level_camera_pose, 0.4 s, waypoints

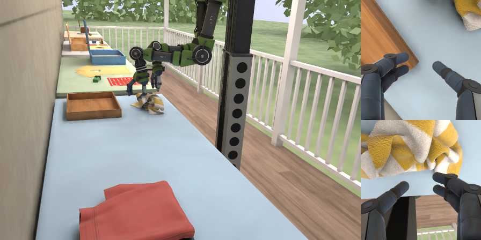R -130 474 1904, -4 100 9, -40 -10 91, 38, tips 0 -28 145, 12 27 147, -12 27 147. L -236 475 1703, -33 93 17, 83 37 -41, 38, tips 0 28 145, 12 -27 146, -12 -27 146. Base. Camera 598, 1 34 94, 100 -4 0
R468618726496600509460490591038t500500500i500500500m500500500 L441619676467593517583537459038t500500500i500500500m500500500 B500500500

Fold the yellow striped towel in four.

R468618726496600509460490591039m500499500 L441619676466593517583537459038m500499500 B513490384
